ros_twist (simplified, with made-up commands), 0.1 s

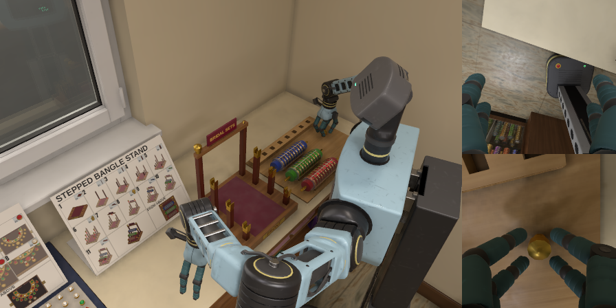R 291 -683 41, 0 0 -100, -50 -86 0, 24, tips 19 -20 131, 19 20 131, -19 20 131, -19 -20 131. L 368 299 256, 0 0 -100, 0 -100 0, 112, tips 19 66 131, 19 -66 131, -19 -66 131, -19 66 131. Base. Camera 50 791 1174, 32 -67 -66, -90 -43 0

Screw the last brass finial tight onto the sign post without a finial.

right_twist: {linear: {x: 0.000, y: 0.000, z: 0.000}, angular: {x: 0.00, y: 0.00, z: 0.00}}
right_gripper: {position: 0.024}
right_thumb: {thumb_x: 0.000, thumb_y: 0.000, thumb_z: 0.000}
right_index: {index_x: 0.000, index_y: 0.000, index_z: 0.000}
right_middle: {middle_x: 0.000, middle_y: 0.000, middle_z: 0.000}
right_ring: {ring_x: 0.000, ring_y: 0.000, ring_z: 0.000}
left_twist: {linear: {x: 0.000, y: 0.000, z: 0.000}, angular: {x: 0.00, y: 0.00, z: 0.00}}
left_gripper: {position: 0.112}
left_thumb: {thumb_x: 0.000, thumb_y: 0.000, thumb_z: 0.000}
left_index: {index_x: 0.000, index_y: 0.000, index_z: 0.000}
left_middle: {middle_x: 0.000, middle_y: 0.000, middle_z: 0.000}
left_ring: {ring_x: 0.000, ring_y: 0.000, ring_z: 0.000}
cmd_vel: {linear: {x: 0.000, y: 0.000}, angular: {z: 0.00}}
